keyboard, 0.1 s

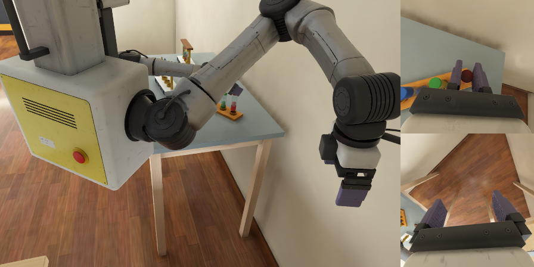R 284 349 359, 15 99 3, -17 6 -98, 94. L 185 520 1061, 75 55 36, 43 0 -90, 23. Base. Camera 658, 3 58 81, 100 -5 0

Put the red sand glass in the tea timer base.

L> a16 r6 s3 x10
